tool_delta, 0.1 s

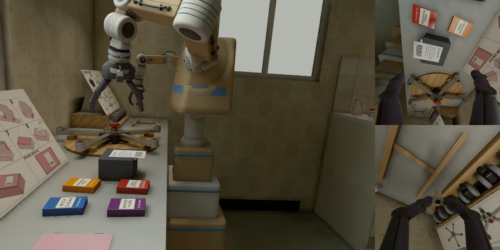R -354 206 1738, -17 96 21, -78 0 -62, 18, tips 0 -17 145, 0 17 146. L -211 106 772, -11 95 29, -94 0 -34, 126, tips 0 75 146, 0 -74 147. Base. Camera 1125, 1 19 98, 100 -6 0

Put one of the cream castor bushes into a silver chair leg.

R536554484494501478485t500507497i500489496 L500500500500500500500 B500500500
